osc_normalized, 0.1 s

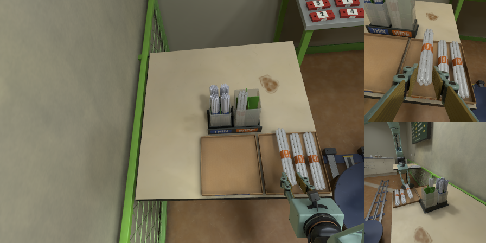R 599 29 95, 3 -75 -66, -100 -1 -4, 36. Camera 856 323 1070, 13 -49 -86, -99 -2 -13

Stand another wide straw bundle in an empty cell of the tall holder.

[0.037, -0.031, 0.100, 0.073, -0.057, 0.006, 0.62]
